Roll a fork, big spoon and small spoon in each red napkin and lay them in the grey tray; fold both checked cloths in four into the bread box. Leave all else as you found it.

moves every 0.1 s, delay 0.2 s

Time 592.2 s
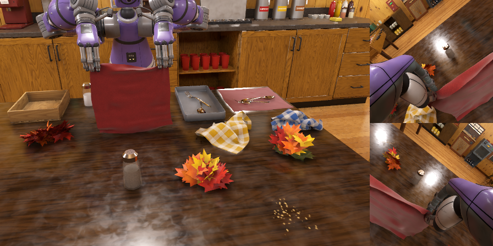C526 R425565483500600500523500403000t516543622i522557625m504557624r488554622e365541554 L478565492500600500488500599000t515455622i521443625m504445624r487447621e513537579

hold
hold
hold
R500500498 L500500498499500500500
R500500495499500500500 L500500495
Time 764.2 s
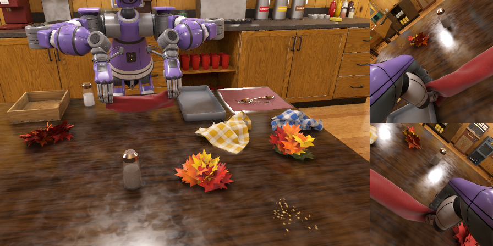C526 R427603506500600500524500403000t516544622i520558625m504557625r488552621e349552556 L485603520500600500477500597000t517456622i521441626m504444624r488448622e533551597

B500499511
B499498513
B499498514
B499498515
B499498515
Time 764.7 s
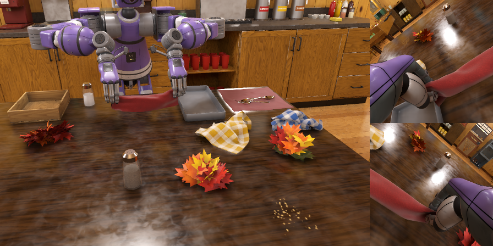C526 R432603507500600500528500404000t516544622i520558625m504557625r488552621e352552553 L489603522500600500473500596000t517457622i521441626m504444624r488448622e535551601

B499498516
B499498517
B499498518
B499498518
B499498518
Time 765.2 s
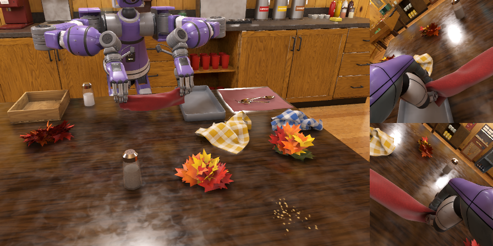C526 R440603508500600500533500406000t516544622i520558625m504557625r488552621e358552550 L496603527500600500467500594000t517457622i521441626m504444624r488448622e537551608

B499498518
B499498518
B498498517
B498498516
B499498516
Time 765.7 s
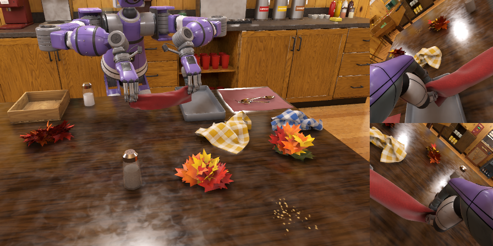C526 R449603509500600500539500408000t516544622i520558625m504557625r488552621e364552546 L504603532500600500461500592000t517457622i521441626m504444624r488448622e539551616

B499498516
B499498515
B499498513
B500499511
B500499510
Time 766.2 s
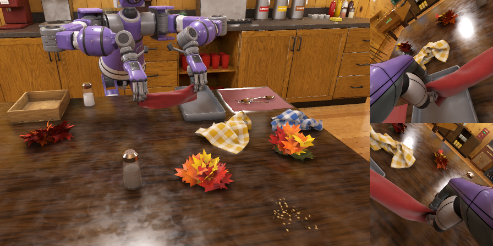C526 R457603512500600500545500411000t516544622i520558625m504557625r488552621e369552543 L510603538500600500456500590000t517457622i521441626m504444624r488448622e540551624

B499499509
B499499507
B500499506
hold
B500500502
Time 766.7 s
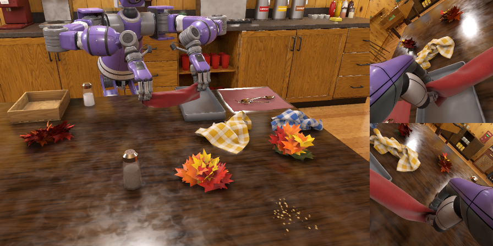C526 R461602513500600500548500412000t516544622i520558625m504557625r488552621e373552541 L513603541500600500453500588000t516457622i521441626m504444624r488448622e540551628

hold
hold
B500500501
B500500502
B500500503
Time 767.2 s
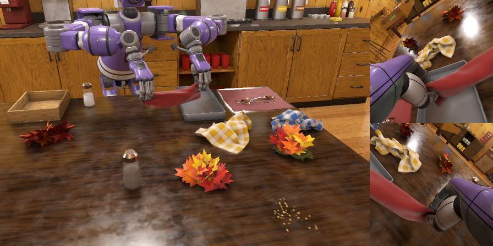C526 R461602513500600500548500412000t516544622i520558625m504557625r488552621e374552541 L514603541500600500453500588000t516457622i521441626m504444624r488448622e541551629

R500500500 B500499503
B499499504
B499499504
B500500505
B500500505
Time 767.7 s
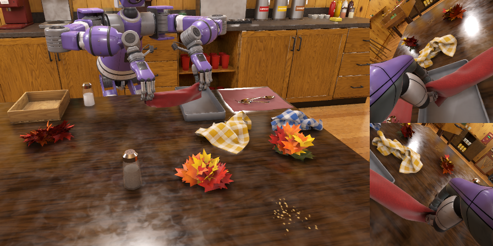C526 R463603514500600500549500413000t516544622i520558625m504557625r488552621e375552541 L515603542500600500451500587000t516457622i521441626m504444624r488448622e541551630

B500499506
B499499506
B499499507
B500499507
B500499507
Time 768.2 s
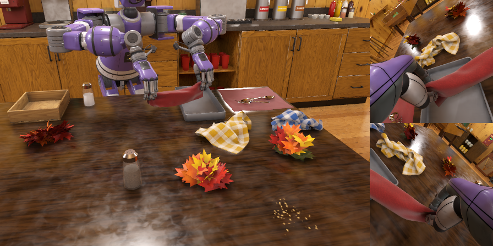C526 R465603515500600500551500414000t516544622i520558625m504557625r488552621e377552540 L517603544500600500450500586000t516457622i521441626m504444624r488448622e541551632

B500499508
B499499508
B499499509
B499499508
B500499509
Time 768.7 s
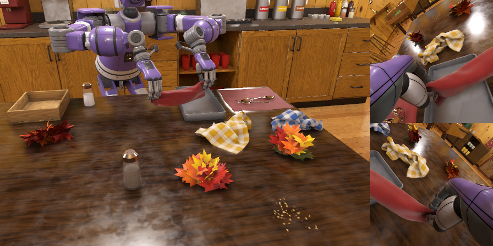C526 R469603516500600500553500415000t516544622i520558625m504557625r488552621e380552539 L519603547500600500447500585000t516457622i521441626m504444624r488448622e541551636

B500499509
B499499509
B499499509
B499499510
B500499510
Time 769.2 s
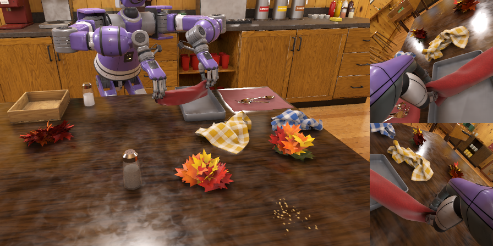C526 R473603518500600500556500417000t516544622i520558625m504557625r488552621e383552537 L522603550500600500445500583000t516457622i521441626m504444624r488448622e541551640

B500499509
B499499509
B499499509
B499499509
B500499508
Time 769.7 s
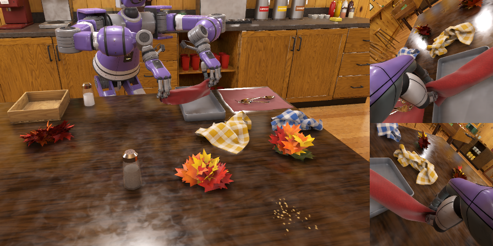C526 R478603520500600500559500419000t516544622i520558625m504557625r488552621e387552536 L526603554500600500442500581000t516457622i521441626m504444624r488448622e541551644

B500499508
B500499508
B499499507
B499499507
B499499507
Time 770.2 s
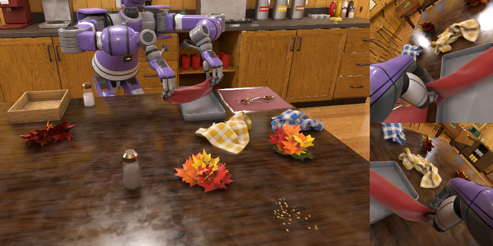C526 R481603522500600500561500421000t516544622i520558625m504557625r488552621e390552535 L528603558500600500439500579000t516457622i521441626m504444624r488448622e541551648

B500499507
B500499506
B500500505
B499500505
B499500504
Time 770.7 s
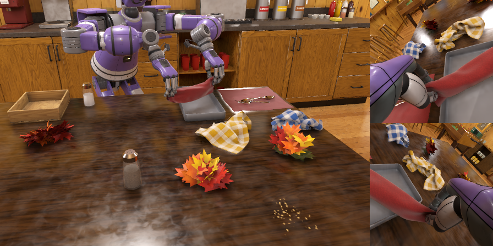C526 R484603523500600500563500422000t516544622i520558625m504557625r488552621e392552535 L530603560500600500437500578000t516457622i521441626m504444624r488448622e541551651

B500499504
B500499503
B500499502
B500500502
hold
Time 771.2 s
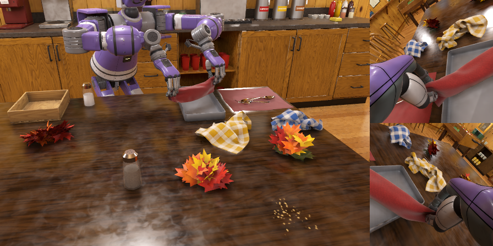C526 R486603524500600500564500423000t516544622i520558625m504557625r488552621e394552534 L531603562500600500436500577000t516457622i521441626m504444624r488448622e541551653

hold
B500499505
B499498519
B497496537
B497494548
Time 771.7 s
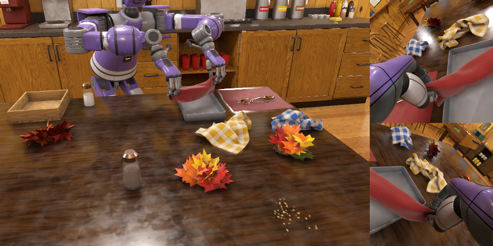C526 R487603525500600500565500424000t516544622i520558625m504557625r488552621e395552534 L532603563500600500435500576000t516457622i521441626m504444624r488448622e541551654

B497494546
B498496532
B499498513
hold
hold
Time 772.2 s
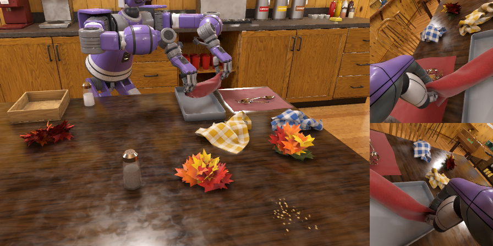C526 R503603536500600499575500434000t516544622i520558625m504557625r488552621e410552532 L542603580500600500425500566000t516457622i521441626m504444624r488448622e537551671

hold
hold
hold
R500500499500499500500 L498500500500499500500
R501500498500497500500 L496500501500497500500
R501500496501495500500 L493500502501495500500
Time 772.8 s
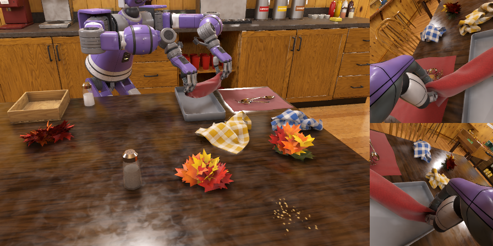C526 R502603536500600499575500434000t516544622i520558625m504557625r488552621e410552532 L542603580500600500425500566000t516457622i521441626m504444624r488448622e537551671

R501500494501494500500 L490500503501493501500
R502501492501492501500 L487500504501491501500
R502501492501490501500 L485501504501490501500
R503501492501490501500 L485501504501490501500
R503501492500490501500 L484501504501489501500
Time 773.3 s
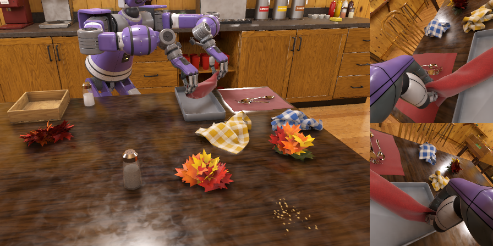C526 R503603533499600501582501443000t516544622i520558625m504557625r488552621e409553532 L537603582499600501418498557000t516457622i521441626m504444624r488448622e537551669

R504500493500489501500 L484501503500489501500
R503500493501489501500 L484501502501490501500
R503500493501490501500 L485500502501490501500
R504501494500490501500 L484500502501490501500
R504501495500490501500 L484501502501490501500e497498487
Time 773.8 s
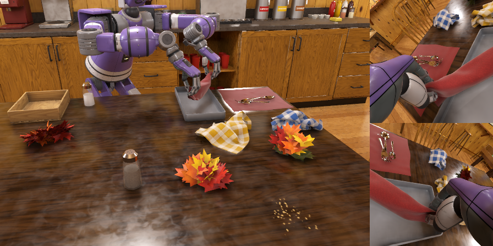C526 R505603529496600502592504460000t516544622i520558625m504556625r488552621e409553532 L528604583497600501409496540000t516457622i521441626m504444624r488448622e536551664

R504501495500490501500 L484501501501490501500e496498485
R504501495501490501500 L484500500500490501500e496499486
R504501496501490501500 L484501500500490502500e495500485
R504501496500490501500 L484501500501490502500e495496485
R504500497500490501500 L484501500501490501500e494490484
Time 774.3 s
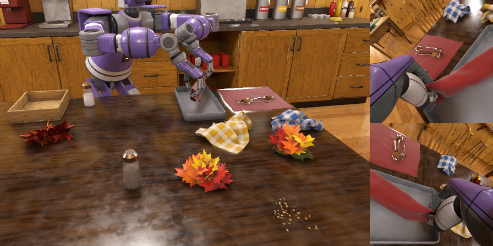C526 R507604526494600502597506478000t516544622i520558625m504556625r488552621e411554532 L520604584494600501403494523000t516457622i521441626m504444624r488448622e534551656

R504500497500490501500 L484500500500490501500e493486484
R504500497500490501500 L484500499500490501500e493486485
R504501498500490501500 L484501499500490501500e491486483
R504501498500491501500 L484501498501490501500e491484484
R505501499500491501500 L484500498500491501500e490485484
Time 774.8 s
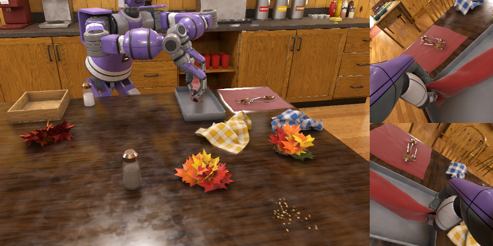C526 R509604525492600500600508496000t516544622i520558625m504556625r488552621e415555533 L511604584492600500400492504000t516457622i521441626m504444624r488448622e531546648

R504501499500491501500 L485500498500491501500e490487485
R504500499500491501500 L486500498500491501500e491490487
R503500499500492500500 L488500498500492501500e493492490
R502500500500495500500 L491501499500495501500e493493492
R501501500500497501500 L494500499500497501500e496493496
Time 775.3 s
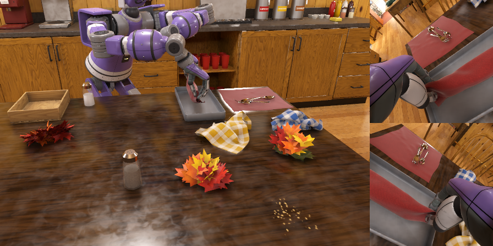C526 R511605524490600499599510513000t516544622i520558625m504556625r488552621e420556535 L503605583491600499401490487000t516457622i521441626m504444624r488448622e526539640

Le497496497
hold
hold
hold
hold
